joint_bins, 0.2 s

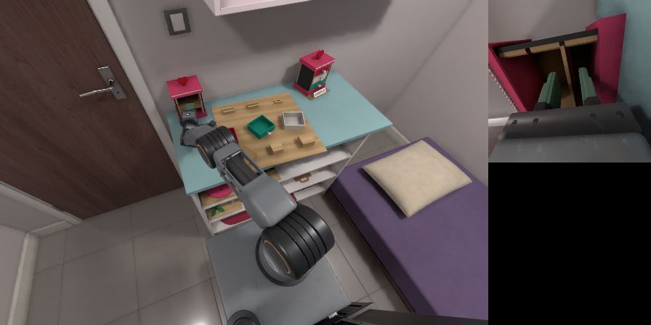R joints -15 85 51 39 -53 64, 799 101 865, 97 -25 0, 0 0 -100, 31. Torso joints 521. Base. Camera 6 141 1536, 51 -20 -83, -37 -93 0

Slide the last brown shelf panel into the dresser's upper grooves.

127 119 148 124 119 136 112 128 128 128 128
